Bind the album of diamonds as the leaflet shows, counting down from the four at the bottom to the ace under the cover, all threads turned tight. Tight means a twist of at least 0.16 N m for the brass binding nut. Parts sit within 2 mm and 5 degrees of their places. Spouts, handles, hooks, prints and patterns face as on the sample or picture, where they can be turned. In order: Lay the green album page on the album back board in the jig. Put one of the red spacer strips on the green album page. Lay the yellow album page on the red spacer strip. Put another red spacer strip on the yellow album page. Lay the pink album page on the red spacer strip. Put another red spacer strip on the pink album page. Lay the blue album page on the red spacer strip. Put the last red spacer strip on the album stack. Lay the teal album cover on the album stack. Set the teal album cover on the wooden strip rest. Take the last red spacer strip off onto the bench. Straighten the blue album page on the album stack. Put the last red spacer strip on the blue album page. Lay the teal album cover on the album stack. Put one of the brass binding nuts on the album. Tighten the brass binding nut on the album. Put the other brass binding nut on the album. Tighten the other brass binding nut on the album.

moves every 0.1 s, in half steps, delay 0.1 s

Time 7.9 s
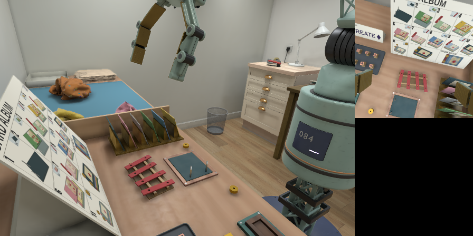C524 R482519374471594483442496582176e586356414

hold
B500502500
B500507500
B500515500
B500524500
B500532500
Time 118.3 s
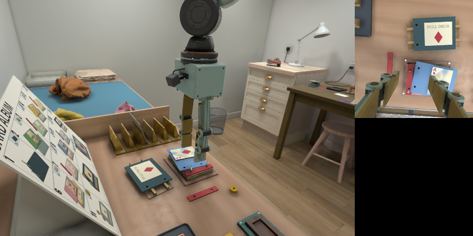C524 R509574381501600500460501592070e589405356

R465518589502508501500
R475522561503506502500
R488522531
R497514508
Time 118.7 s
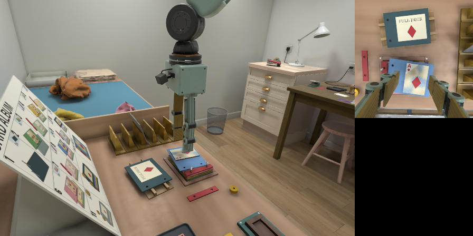C524 R503578397502600499465502594070e585414367

hold
hold
hold
R500506500
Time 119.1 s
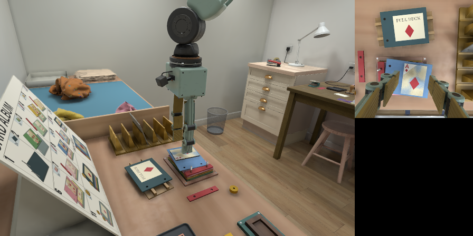C524 R503579397500600500465500593070e585415367

R500514500
R499522502
R499526502
R499526502
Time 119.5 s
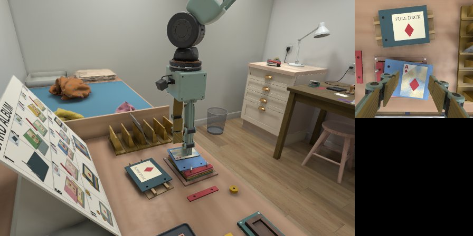C524 R502582397500600500465500593070e584416367

R498524499
R500518500
R500514500
hold
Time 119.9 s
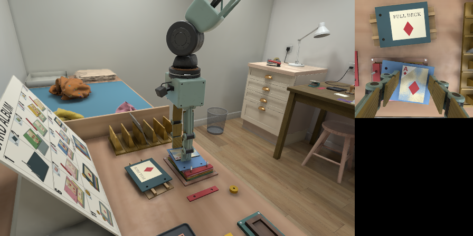C524 R502586397500600500465500593070e582420368

hold
R500500500500500500488
hold
hold
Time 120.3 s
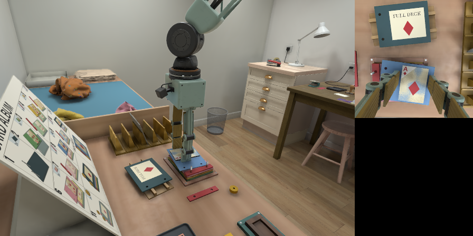C524 R502587397500600500464500593060e582420368

hold
hold
hold
R500498500
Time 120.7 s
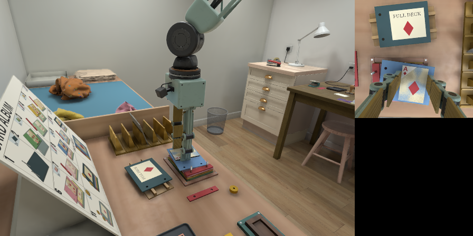C524 R502587397500600500465500593060e582420368

R500492500
R500482500
R500472500
R500468500
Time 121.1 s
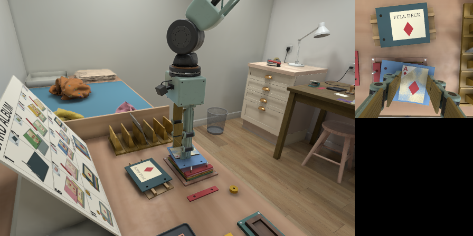C524 R502584397500600500465500593060e582419368

R501470498
R502478494500494500500
R507486488500490500500
R509496481500486500500
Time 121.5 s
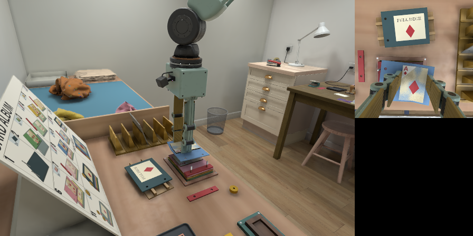C524 R503579397500600500462500593058e584415367

R510500480500484500500
R507500483500488500500
R507500488498492499500
hold
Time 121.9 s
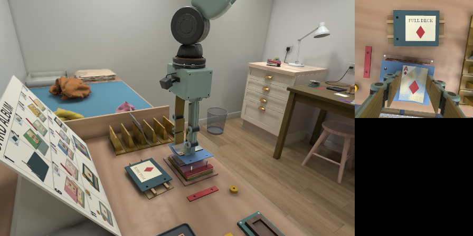C524 R505579393500600501454499589058e585413365

R501500498
hold
hold
R500504500
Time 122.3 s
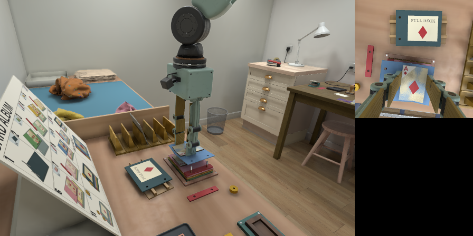C524 R505578392500600500453500588058e585412365

R500510500
R501516498
R501518498500502500500
R503518500
